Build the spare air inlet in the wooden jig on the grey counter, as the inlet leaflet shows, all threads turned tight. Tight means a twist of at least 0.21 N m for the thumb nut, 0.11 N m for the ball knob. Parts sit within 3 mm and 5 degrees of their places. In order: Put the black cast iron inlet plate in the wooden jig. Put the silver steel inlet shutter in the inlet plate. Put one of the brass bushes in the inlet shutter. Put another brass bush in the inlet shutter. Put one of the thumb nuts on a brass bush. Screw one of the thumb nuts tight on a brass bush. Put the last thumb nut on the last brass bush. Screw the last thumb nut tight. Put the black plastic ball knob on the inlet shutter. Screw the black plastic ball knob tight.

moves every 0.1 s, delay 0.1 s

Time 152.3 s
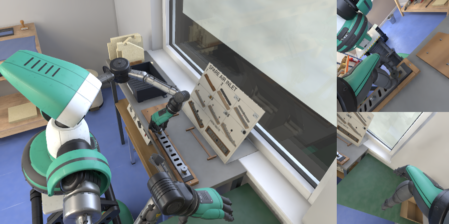C541 R517658335500600500592500538096t515488623i521606624m504606625r487607622l472604602e450677303 L486729481500600500598500520022t516473625i524436625m506436625r490457556l478458551e440671522

L499500501501460499500t499502500i500497500m500497500
L500500501500450499500t500503500i500496500m500497500
L500500501500445499500i500498500e465501530
L499500502499444499500i500498500r500501502l500501501
L499499501500443499500m500499500r500503503l501503503e457495528
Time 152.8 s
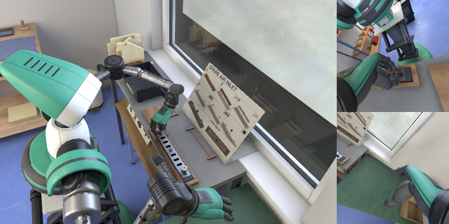C541 R517658336500600500592500538096t515488623i521606624m504606625r487607622l472604602e450677303 L486729481500600501564499576030t515476625i523432625m506431625r490457556l478458551e431671532

L499500501499443499500i500498500r500502506l500501504
L500499500500443498500r500501504l500501503e454491521
L499500500499444498500l500499504
L500498500499446498500r500500502l501501504
Re500501500 L500499500499449498500r500500502l501501504e469481506
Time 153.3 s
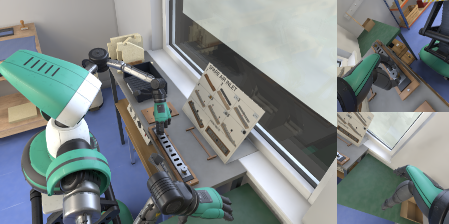C541 R517658336500600500592500538096t515488623i521606624m504606625r487607622l472604602e450677303 L485729482499600501465499594032t515477625i523430625m506430625r490460562l478460556e406668544

L500499500500454498500m500499501r500500502
L499499499500458498500r500500502
L499499499500459499500r500500502e493492500
L500499499500458499500r500500502
L501499500500457499500
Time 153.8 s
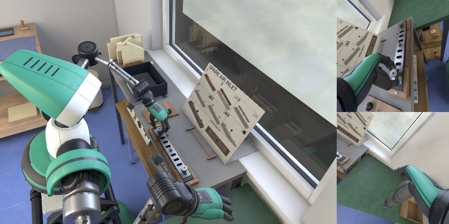C541 R517658336500600500592500538096t515488623i521606624m504606625r487607622l472604602e450677303 L485729482500600501413499549032t515477625i523430625m506429626r490460565l479461559e400661545

L501498500500454499500
L501499499500449499500
L501499499500446499500e544485479
L501500499500444499500
L501499500501443499500
